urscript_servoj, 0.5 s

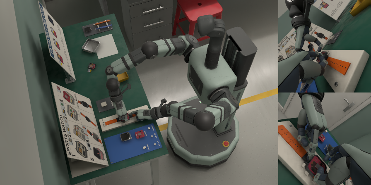R joints 125 -10 -8 59 -68 -31 -25, 554 9 37, 1 6 -100, 7 100 6, 10, tips 14 23 90, 15 55 92, 5 37 62, -8 34 55. L joints 137 25 46 131 27 35 -24, 482 39 11, 32 -17 -93, -83 41 -36, 0, tips 28 -65 79, 24 -91 103, 5 -34 53, -9 -32 49. Torso joints 530. Base. Camera 702 841 1647, -15 -50 -85, -92 38 -6
servoj([2.1893, -0.1757, -0.1396, 1.0250, -1.1882, -0.5481, -0.4379]) # right
rq_move(224) # right
set_thumb([0.014, 0.023, 0.090]) # right
set_index([0.015, 0.055, 0.092]) # right
set_middle([0.005, 0.037, 0.062]) # right
set_ring([-0.008, 0.034, 0.055]) # right
servoj([2.3893, 0.4436, 0.7962, 2.2780, 0.4709, 0.6066, -0.4166]) # left
rq_move(255) # left
set_thumb([0.028, -0.065, 0.079]) # left
set_index([0.024, -0.091, 0.103]) # left
set_middle([0.005, -0.034, 0.053]) # left
set_ring([-0.009, -0.032, 0.049]) # left
set_torso([0.530])
set_base([0.000, 0.000, 0.0000])

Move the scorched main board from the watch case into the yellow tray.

servoj([2.1511, -0.1713, -0.1392, 1.0075, -1.1827, -0.5413, -0.4580]) # right
rq_move(223) # right
set_thumb([0.014, 0.024, 0.090]) # right
set_index([0.014, 0.056, 0.092]) # right
set_middle([0.005, 0.036, 0.063]) # right
servoj([2.3680, 0.4061, 0.7893, 2.2274, 0.5015, 0.5452, -0.3948]) # left
set_thumb([0.028, -0.065, 0.080]) # left
set_index([0.020, -0.091, 0.103]) # left
set_ring([-0.009, -0.032, 0.050]) # left
set_torso([0.529])
set_base([0.000, 0.000, -0.0001])
